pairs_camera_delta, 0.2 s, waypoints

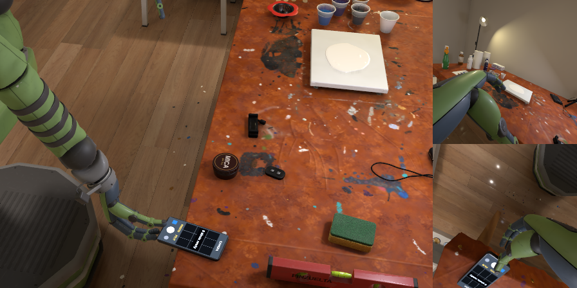R -138 190 1170, 89 44 13, -40 60 69, 37, tips 15 15 146, 23 67 144, 6 67 144. L -105 -409 1489, 61 79 6, -74 60 -31, 118, tips 15 27 141, 23 -110 144, 6 -110 144. Camera 953, 2 -72 -69

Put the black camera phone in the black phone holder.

R: position x=+33 y=+6 z=-6 rotation rx=+0.0 ry=+0.1 rz=+0.0 grip=-11 thumb thumb_x=+0 thumb_y=+5 thumb_z=+0 index index_x=+0 index_y=-6 index_z=+0 middle middle_x=+0 middle_y=-6 middle_z=+0 | L: position x=+0 y=+0 z=+0 rotation rx=+0.0 ry=+0.1 rz=+0.0
